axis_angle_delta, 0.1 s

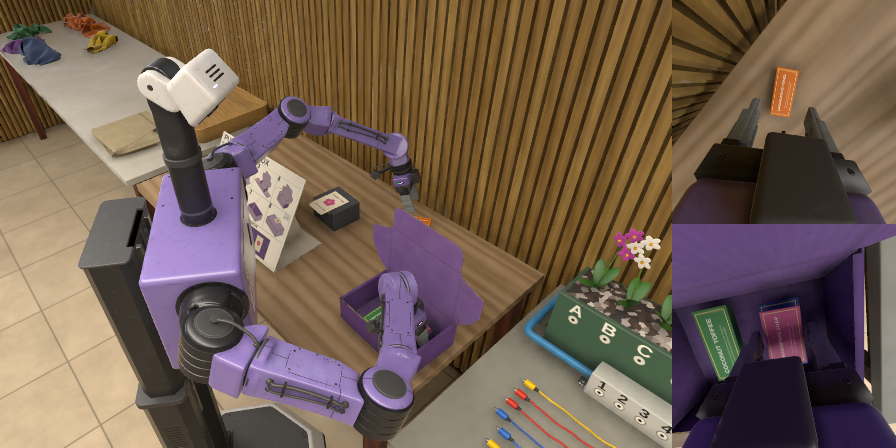R 495 -7 39, 27 15 -95, 49 -87 0, 64. L 620 462 87, 28 -13 -95, -42 -91 0, 64. Base. Camera 217 -773 1043, 9 77 -63, 99 -15 -3

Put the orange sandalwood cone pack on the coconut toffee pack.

right position: 0.1 0.0 0.0
left position: 1.4 -0.8 -5.0; rotation: 0.39 -0.66 -0.65 0.7
base: 0.0 0.0 0.0
